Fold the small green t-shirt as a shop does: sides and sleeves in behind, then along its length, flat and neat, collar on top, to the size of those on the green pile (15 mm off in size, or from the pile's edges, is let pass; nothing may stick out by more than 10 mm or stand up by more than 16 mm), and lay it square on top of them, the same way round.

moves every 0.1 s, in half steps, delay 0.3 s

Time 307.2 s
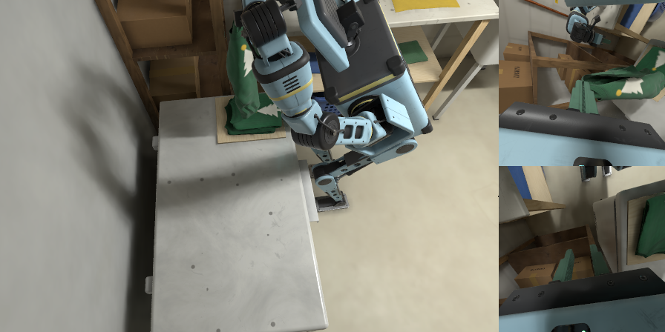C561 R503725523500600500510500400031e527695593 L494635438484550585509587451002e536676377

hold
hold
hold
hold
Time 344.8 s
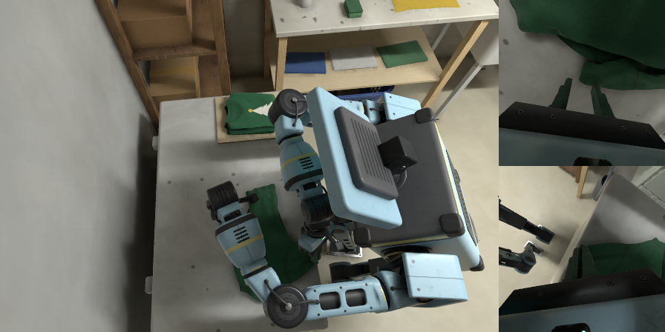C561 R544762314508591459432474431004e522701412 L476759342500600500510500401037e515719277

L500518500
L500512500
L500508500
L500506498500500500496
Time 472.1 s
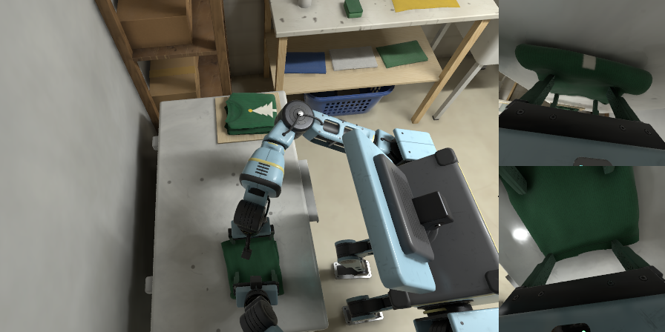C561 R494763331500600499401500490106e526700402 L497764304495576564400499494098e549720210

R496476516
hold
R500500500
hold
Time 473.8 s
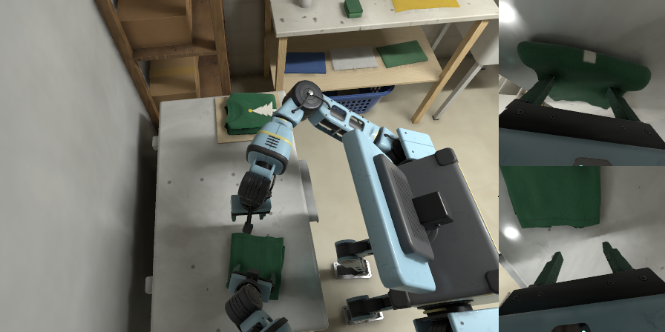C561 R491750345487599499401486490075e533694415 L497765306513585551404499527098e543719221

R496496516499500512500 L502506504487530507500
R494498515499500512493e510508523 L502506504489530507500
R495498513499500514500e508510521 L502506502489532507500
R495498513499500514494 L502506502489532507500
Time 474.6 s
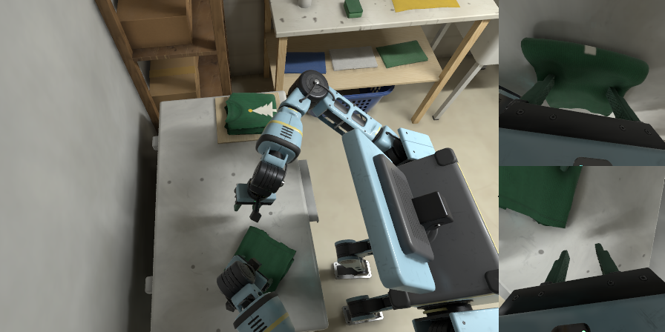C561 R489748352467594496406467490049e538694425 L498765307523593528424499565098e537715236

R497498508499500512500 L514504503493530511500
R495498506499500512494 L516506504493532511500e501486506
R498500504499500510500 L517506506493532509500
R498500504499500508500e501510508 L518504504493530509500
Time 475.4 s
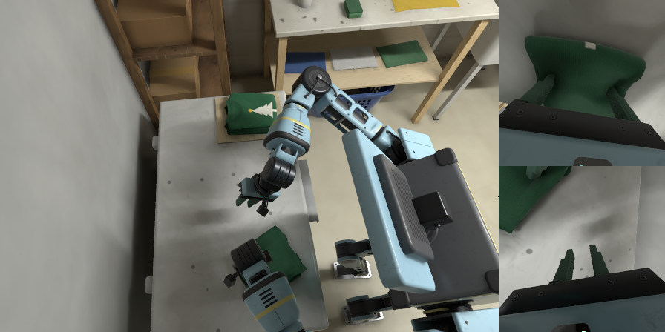C561 R487747355451587494414451491030e541697431 L502765309516599507462500592098e537711241

L522504504497524510500
L522504504497524508500
L524506505499524508500
L524504503499522508500e505488492
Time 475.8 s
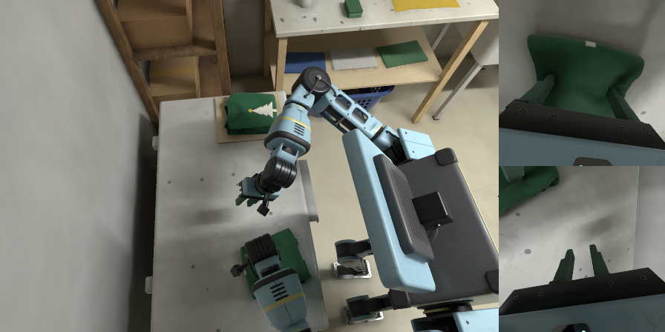C561 R487747355450586494414450491030e541698431 L507765310507600502483500599098e537709240

L524504503499516506500
L524506503500510504500
L522504502
L522504502
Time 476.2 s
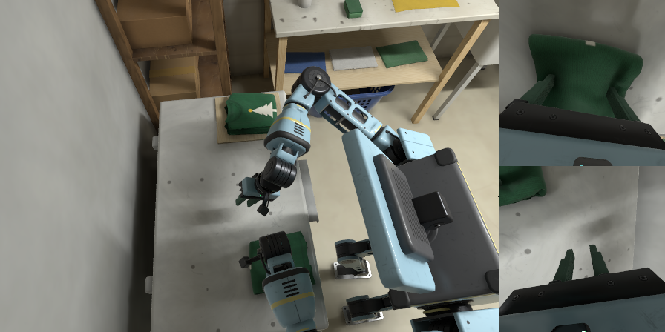C561 R487747355450586494414450491030e541698431 L511765311501600500498500600098e538707239

L522506500500502498500
L520504500
L518504502
L518504502
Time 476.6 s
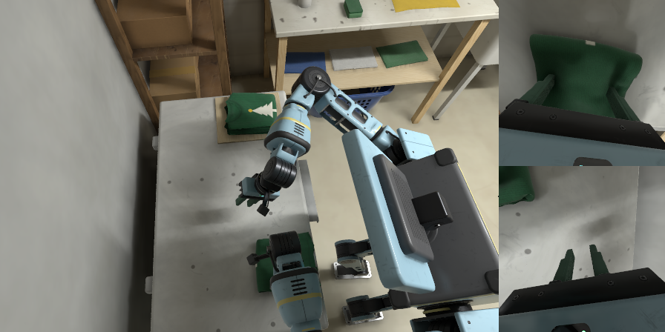C561 R487747355450586494414450491030e541698431 L516765312499600500502500600098e538706238

L518504502
L516504502
L514504501
L512506499
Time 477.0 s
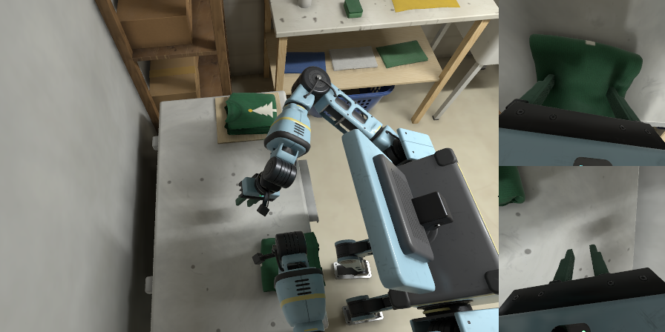C561 R487747355450586494414450491030e541698431 L520765312499600500503500600098e539706237

hold
L504504500
hold
hold
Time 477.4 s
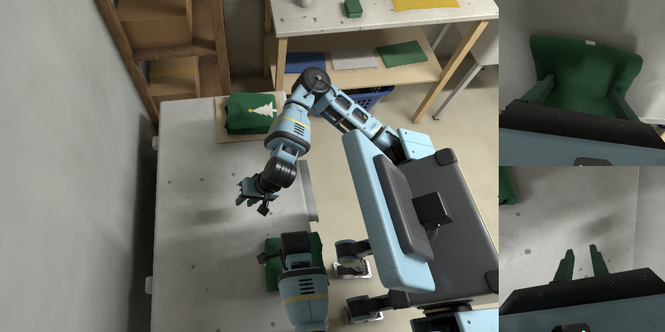C561 R487747355450586494414450491030e541698431 L522766312499600500503500600098e539706237

hold
L502498500
L502490500
L500480500500496500500
L496472498500492500496e506478501
L491476493500486502500
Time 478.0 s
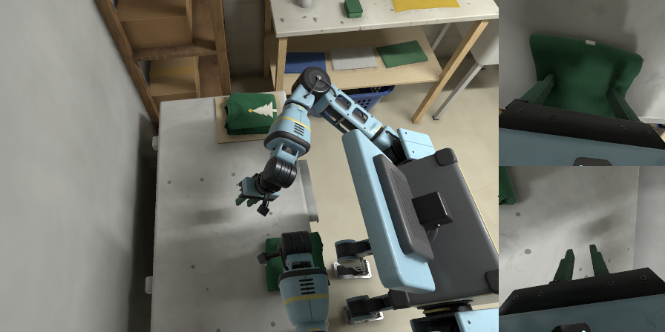C561 R487747355450586494414450491030e541698431 L523765312499600500503500600098e539706237

L489484491501480506496
L489486489501478508500
L489486489501478508496
L489486489501476508500
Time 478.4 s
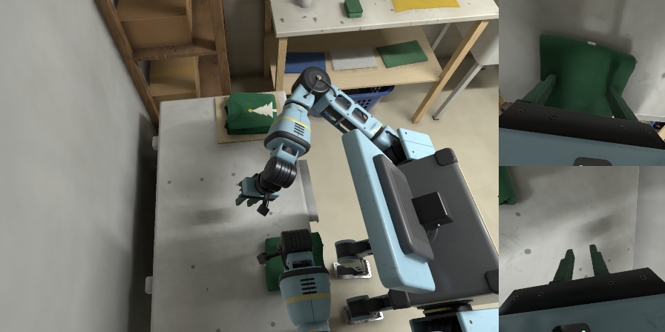C561 R487747355450586494414450491030e541698431 L522760311498600500495499600090e540702236

L487488489503474508496
L487488487503476508500
L489488487501476508496
L489488487501476508500e509484493
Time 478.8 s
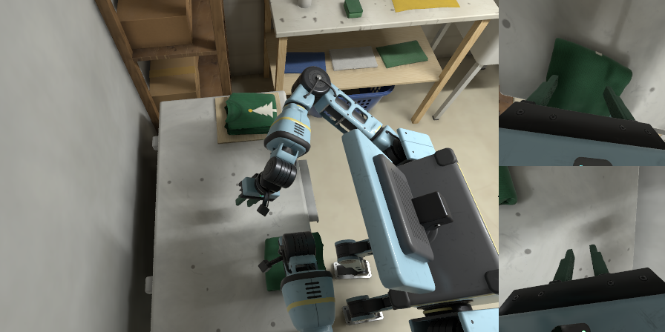C561 R487747355450586494414450491030e541698431 L519757309492600501479498598086e542700234

L487490487501474508496e509484493
L487490487503474508500e509486493
L488492485503474508496e509488491
L488492485503476508500
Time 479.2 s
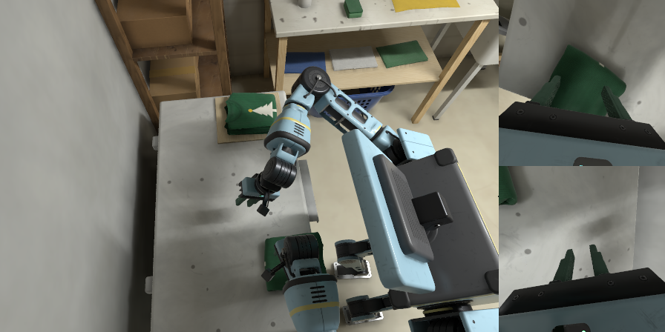C561 R487747355450586494414450491030e541698431 L517755306486599500461494592078e543697231

L489494487507476511496
L489496489511478511500
L487494487513480511496
L487494487513480513500
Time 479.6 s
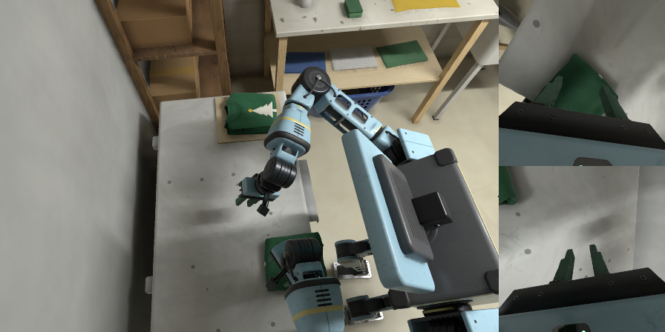C561 R487747355450586494414450491030e541698431 L514752303478598499443488581066e546694228

L487494487513478513496
L487494487513478513500
L487494487515480514496
L488496485515480514500e514498477
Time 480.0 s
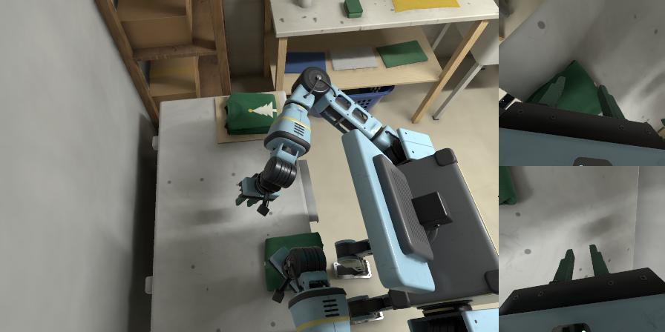C561 R487747355450586494414450491030e541698431 L511751300470595503433476571062e548695224

L488496485513480511496
R500500500 L488494485513480513500
L489496487513480513496
L490496485513480513500
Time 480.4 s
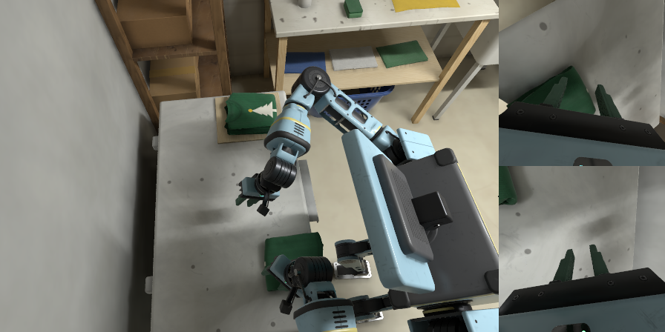C561 R487747355450586494414450491030e541698431 L509750297459591507426462556054e551695219

L488496485513480511496
L488496485513480511500
L490496485513480513496
L490496483513480513500
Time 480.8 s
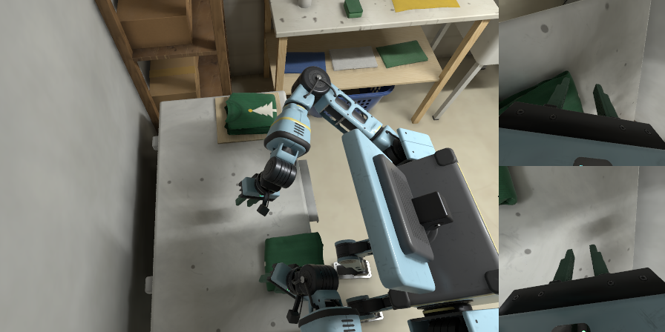C561 R487747355450586494414450491030e541698431 L506749294449585509423450539046e553696214

L490496483513482511496
L490498485513482511500
L492498485511482511496e507500489
L492498483511482511500
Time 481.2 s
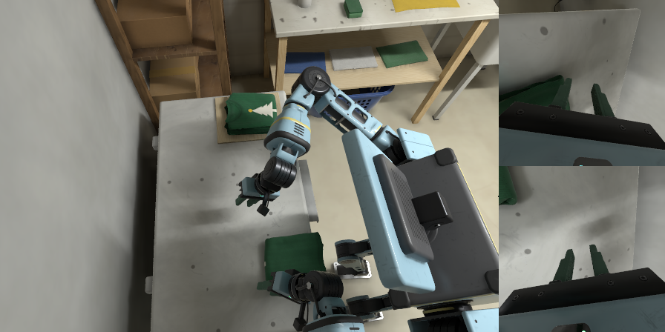C561 R487747355450586494414450491030e541698431 L503748289438578508424438520034e555698210

L492496485511482511500
L495500489507488507500
hold
hold
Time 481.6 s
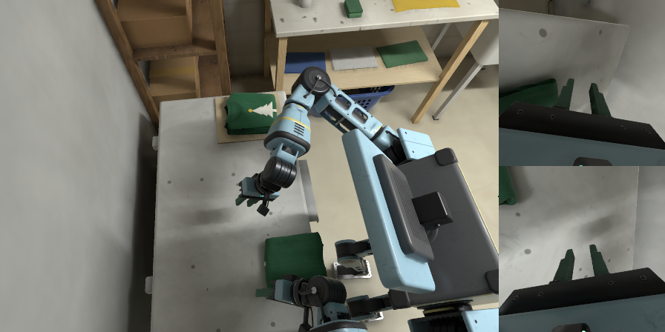C561 R487747355450586494414450491030e541698431 L501747286431572506428431505030e556699208

hold
B496500500
B486500500
B472500499
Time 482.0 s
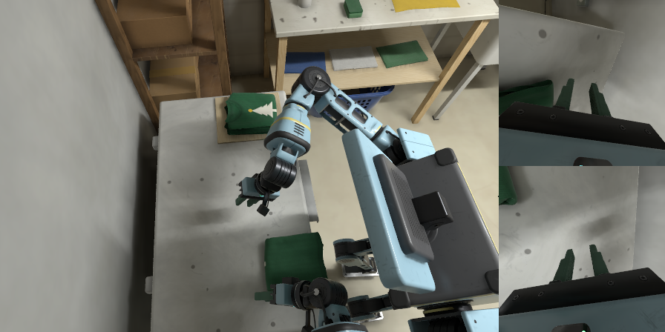C561 R487747355450586494414450491030e541698431 L501747285429570505430429499030e556700208

B459500499
B449500499
B443500499
B441500499
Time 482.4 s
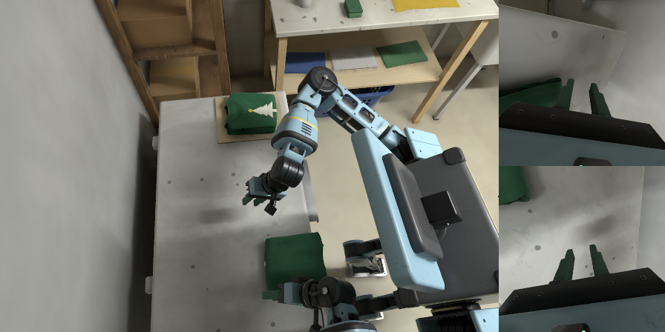C561 R495748356450587494414450491030e547698432 L508748286429570505430429499030e562700208

B444500499
B450500499
B461500499
B473500500
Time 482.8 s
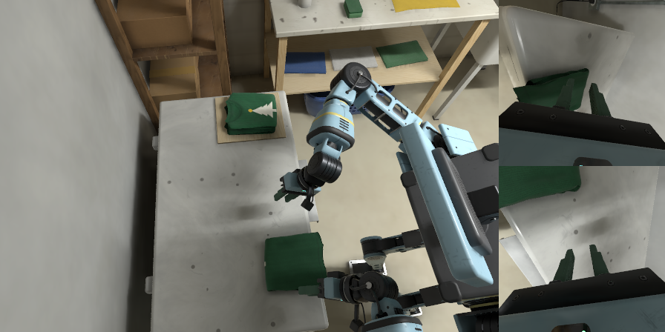C561 R521747359450586494414450491030e571698435 L534747289429570505430429500030e586700211

B487500500
hold
L494502499
hold
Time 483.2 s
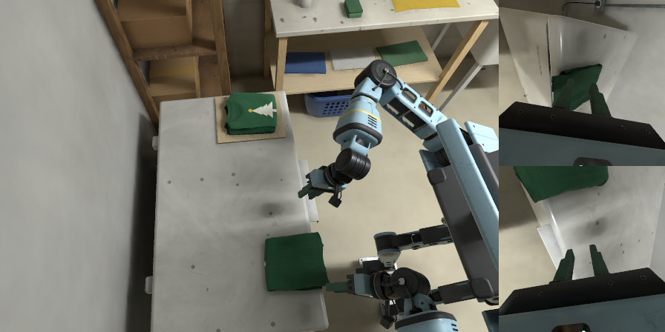C561 R537747361450586495414449492030e590698437 L550747291429570505430428500030e604700213

hold
hold
hold
hold
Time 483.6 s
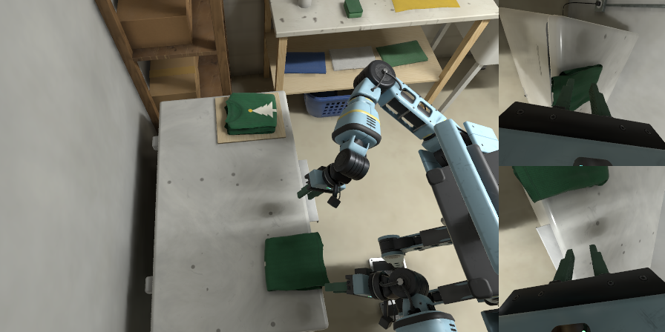C561 R536747361450586495414450492030e590698437 L549747291429570505430429500030e604700213

R507500491500498504500 L504504500500502502500
R514502481497496510500 L510506503499504506500
R517504476497496512500 L512508503501506508500
R517504476497496512500 L510510503501506508500
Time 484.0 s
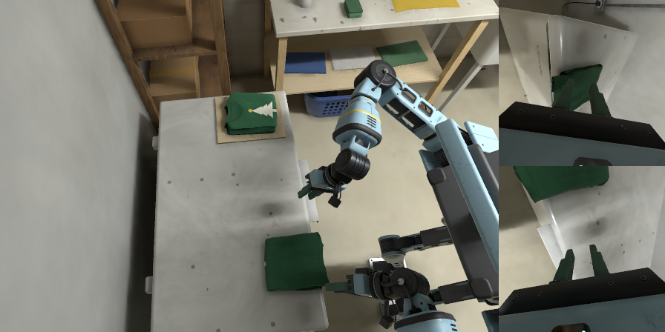C561 R537747360449586494415449491030e590698437 L550748291428570506430428500030e605700213

R517506476499496514500 L508512503499504508500
R516508478499496514503 L508512503499504508500
R516510478497496514500 L510512503501506508500
R517510476497494514500 L508512503501506508500
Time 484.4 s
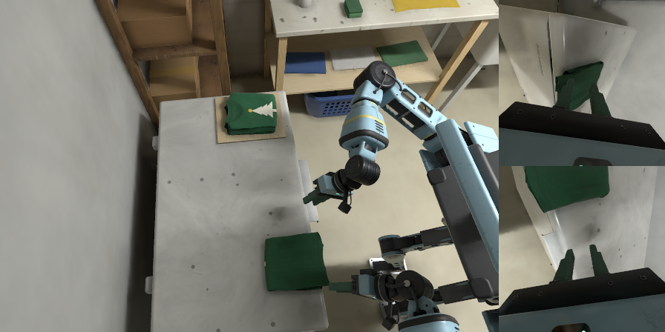C561 R540748356442581491420442490030e590698436 L552749291425566508434425503030e605702212

R515512475497494514500 L506514503499506508500
R512514477497496514500 L506516503499506508500
R512514477497496514500e488504483 L504516502501506508500
R512514477496494516500e488506481 L504516504501506506500
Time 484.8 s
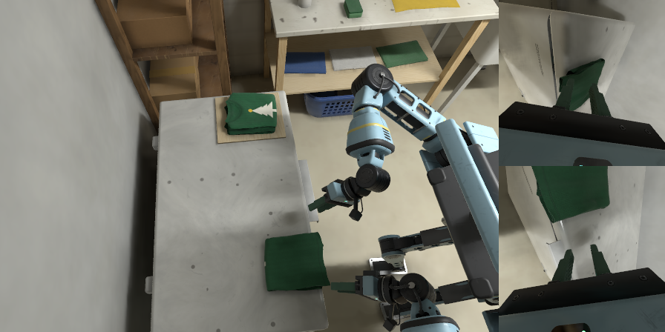C561 R544750350434574487427433488033e588699434 L553752292421561512440420505030e605705211

R512516477496494516500e486512481 L504518504499506506500
R510518481499496512500 L504520502499504506500
R508518481499496512500 L502520502500504504500
R508520481499496512503 L502520502500504504500
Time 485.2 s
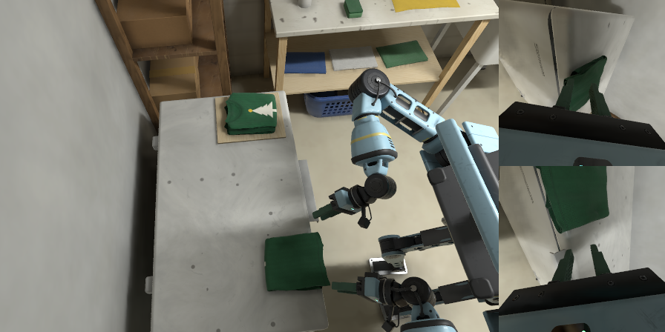C561 R547753345427566482435425488033e585701431 L554756293419556515444417508030e605708209

R508524483499498510500 L502520504500504504500
R508526485499498510500 L502520504500504504500
R505526486499496510500 L500522504500504504500
R505526486499496510500 L500522504502504504500e498512500
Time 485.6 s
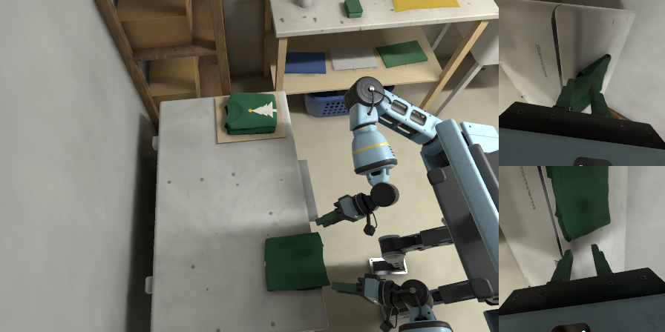C561 R549759340421558479443419487036e581705425 L555761294417553518448415510030e604713209

R503526486499498510500 L500520504502504504500
R503524488499498508500 L500518502
R503514494 L500512500500502502500
hold
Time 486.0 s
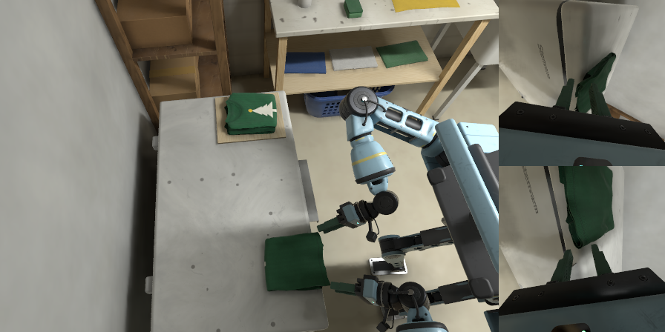C561 R550764337418553477449415486036e578709422 L555765294416551520451414511030e603716209

hold
hold
L500500500
R498500500 L498500500
R496500500
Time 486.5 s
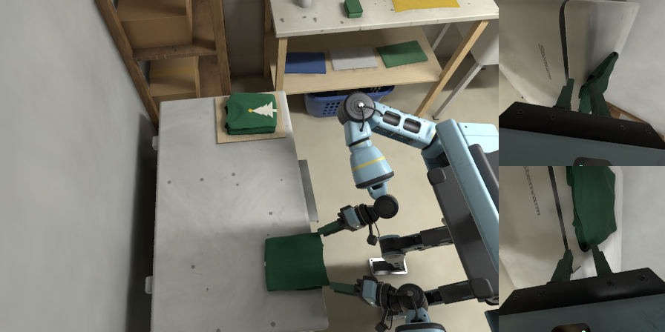C561 R550766336417550476452414486036e576712420 L555767295416550521452413512030e603718209

L498500502
hold
hold
hold
R490502499500500500503e500498498 L490500503
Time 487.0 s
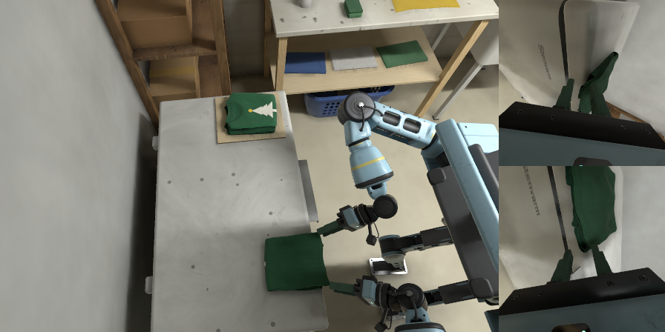C561 R550766336417550477452414486036e576712420 L554767295416550521452413512030e603718209

R480504498500500500504e500498502 L481500506
R474504495e500498500 L477502508
R476504496e500500500 L477504506
R480500496e500500498 L481500504
R484500496e500496500 L486498503
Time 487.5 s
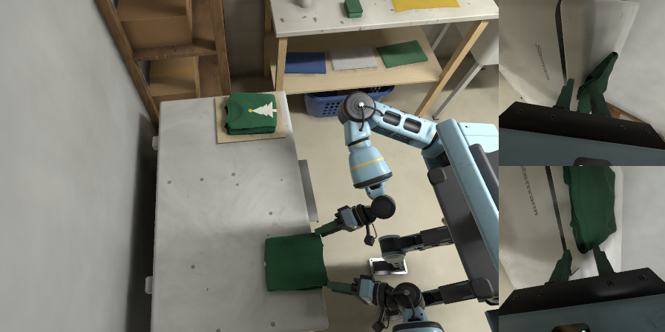C561 R548767336417550477452414486040e577712420 L552767295416550521452413512030e602718210

R488498497498500500497e500500496 L492498503
R494498497500500500489 L496498502500500500492
hold
R502496500500500502490 L502500500500500500490
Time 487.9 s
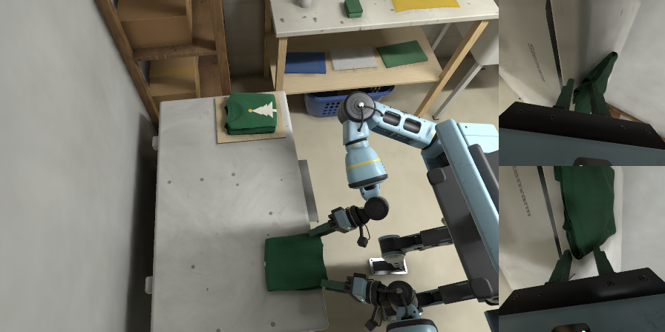C561 R543767335417550477452414486040e576712419 L548767296416550521452413512030e601718211

R504498500 L504500498500500500492
R502496500500500502490 L504498498500500500491
R504500502
R502498502500500502496 L502500500500500500497
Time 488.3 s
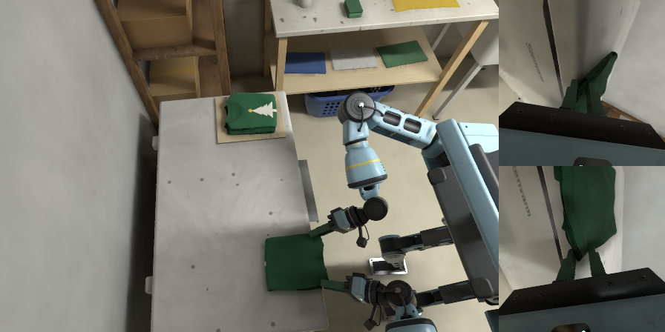C561 R543767335417551477451414486020e576712419 L548767297416550521452413512018e601718212

R502502502 L504502498
R504506500 L504504498
hold
R502504500500500498500 L500504500
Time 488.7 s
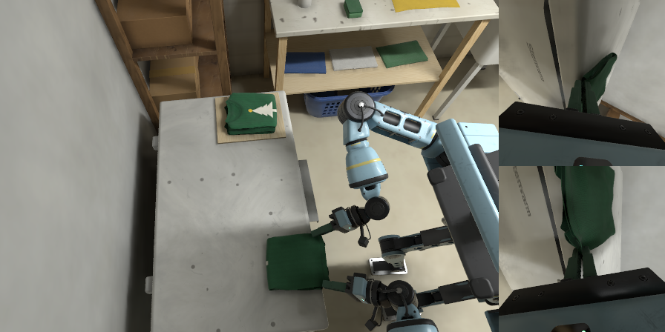C561 R544766335416550476452413486006e577712420 L548767296416549521452413512005e601717211

L500504500498500498509
L500504500498500498490
hold
hold
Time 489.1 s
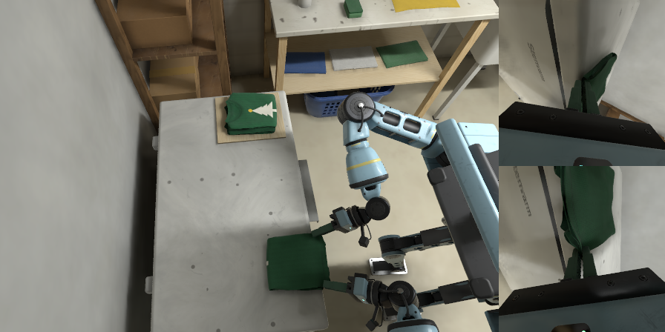C561 R544767335416550476452413486006e576712419 L549767296416549521452413512005e602718211

hold
hold
hold
hold
hold
hold
hold
hold
L500504500500500498500
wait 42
R500496500 L500498500
R500488500 L500490500
R500484500 L500484500
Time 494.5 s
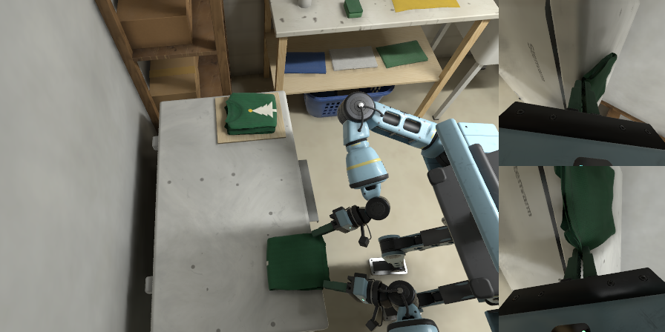C561 R544767335416550476452413486006e576712420 L549767296416549521452413512004e601718211

R498482500 L500480500
R498480500 L498480500
R498480500 L496480500
R498480498 L498480500
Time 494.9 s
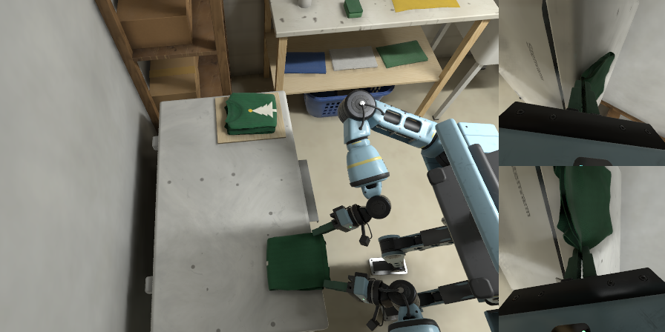C561 R544764335417550476452413486005e577710420 L549764296416550521451414512004e602716211

R496480498 L498478500
R496480500500500498500e506482503 L496480498500500498500
R496480500e506478501 L494480497
R496480498500500498500 L494480499500500498500
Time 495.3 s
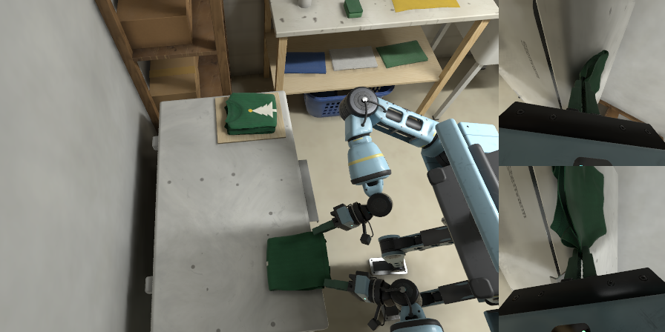C561 R544760335417550476452414486005e578708421 L548760296416550521451414512004e603714211

R494480497 L494480499
R494482499500500498500 L494482499500500498500
R494484499 L492482497
R494484499500500498500 L492484497500500498500
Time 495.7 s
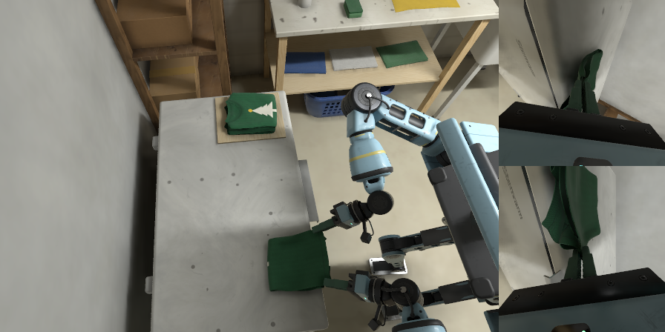C561 R543755335418552477450414486005e579704421 L547755296417551521450414512004e604710210

R494486497 L494488497
R496492500 L498492500
R500498500
hold
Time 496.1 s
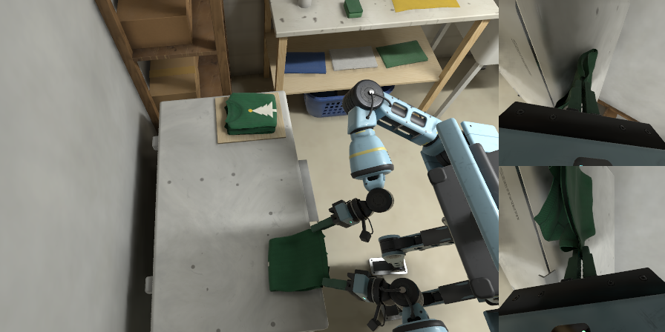C561 R542751335418553477449415486005e580702422 L546752296418553521449415512004e605708210

hold
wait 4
R500504500 L502506500e500498502
R502508500 L504512500e498502504
R504510500 L506516503500500502500e496506502
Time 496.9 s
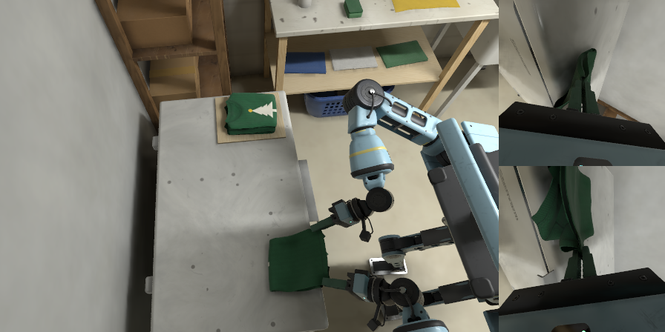C561 R542751335418553477449415486005e580702422 L545751296418553521449415512004e605707210

R504512500 L506516503
R504516500 L508518501500500502500
R504514500 L506518501
R504514500500500502500 L506520501500500502500
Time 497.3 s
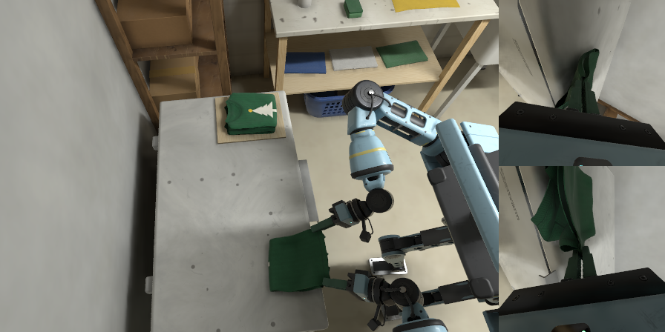C561 R542753335418553477449415486005e580703422 L546754296417552521449415512004e605707210

R504514500 L506520503
R504514500e498502500 L506520503500500502500
R504516500500500502500e497504494 L504522500
R504514500 L502520500
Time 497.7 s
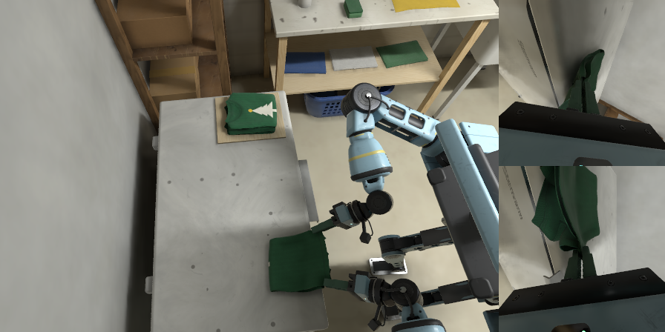C561 R543756335418552477450415486005e579705421 L548758296417551521451414512004e604710210

R502514500 L502518500
R502516500 L502520500
R502512500500500502500 L502518500
R502512500 L502518498
